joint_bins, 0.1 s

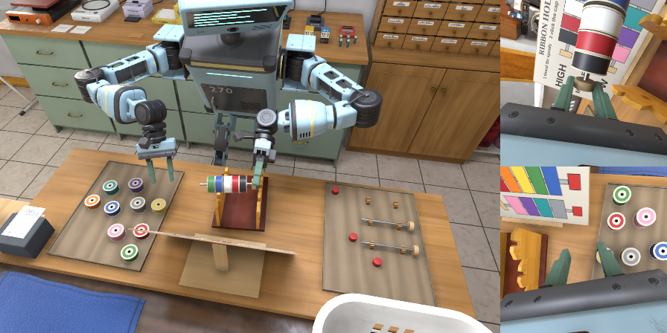R joints 121 38 -85 106 -109 75 50, 590 -128 181, 47 17 -86, 34 -94 0, 44. L joints 123 46 -100 128 -160 79 9, 581 168 205, 92 -3 -39, -40 -9 -91, 30. Torso joints 386. Base. Camera 1209 262 955, -67 -12 -73, -17 98 0

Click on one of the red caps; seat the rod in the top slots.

128 128 128 128 128 128 128 103 128 128 128 128 128 128 128 1 128 128 128 128
